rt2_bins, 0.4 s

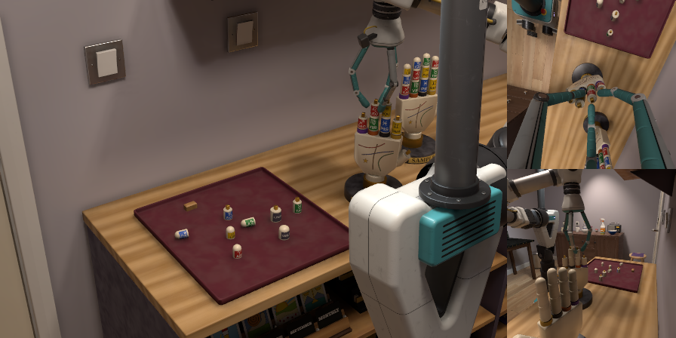R 533 -397 236, 3 0 -100, 96 -29 3, 27, tips 0 -20 199, 17 10 199, -17 10 199. Base. Camera -454 647 873, 71 -51 -49, -59 -81 -1

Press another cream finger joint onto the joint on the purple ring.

0 119 185 148 127 129 160 214 128 127 128 129 128 128 128 128 128 128 128 128
